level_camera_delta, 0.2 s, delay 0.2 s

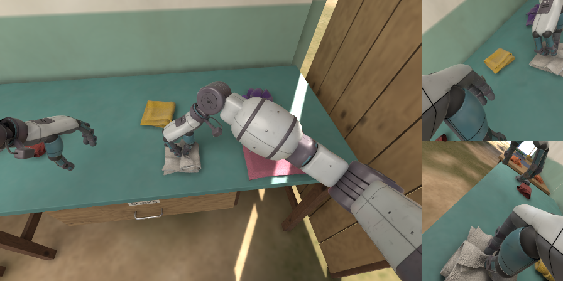R -108 605 430, -2 100 0, -100 -2 -9, 1, tips 21 43 154, 30 64 155, 5 65 154. L -392 506 355, 0 100 0, -29 0 -96, 71, tips 21 -13 153, 30 -104 155, 6 -104 155. Base. Head -6 52. Camera 1451, 0 78 62, 100 0 0

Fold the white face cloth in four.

R495500499500500500499t501504497i500505500m500509500 L500500500500500500501t500500500i500500500m500499500 B500500500 E500500
